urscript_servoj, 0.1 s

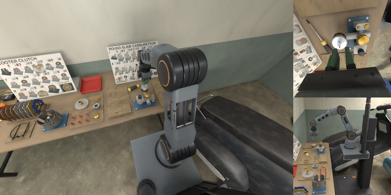R joints -1 17 103 1 59 88, 499 9 156, 1 1 -100, -100 -4 -1, 19. Torso joints 460. Base. Head -17 54. Camera 11 145 650, 57 -17 -80, -29 -96 0
servoj([-0.0168, 0.3040, 1.7973, 0.0096, 1.0313, 1.5379])
rq_move(204)
set_torso([0.460])
set_base([0.000, 0.000, 0.0000])
set_head([-0.2949, 0.9346])

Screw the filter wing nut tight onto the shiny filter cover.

servoj([-0.0046, 0.1380, 1.9245, 0.0047, 1.0748, 1.3003])
rq_move(104)
set_base([0.000, 0.000, 0.0001])
